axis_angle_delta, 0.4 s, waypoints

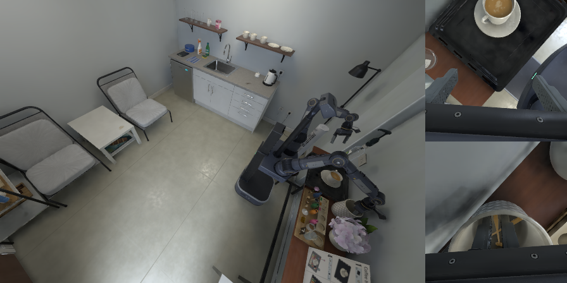R 589 -296 1114, 19 -17 -97, -67 -74 0, 13. L 327 179 1283, 25 -33 -91, -80 -60 0, 110. Base. Camera -259 -1094 2167, -27 55 -79, 83 54 9

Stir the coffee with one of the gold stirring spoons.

right position: 0.2 -0.2 -1.1
left position: 0.0 0.0 0.0; gripper: 10.9
base: 0.0 0.0 0.0
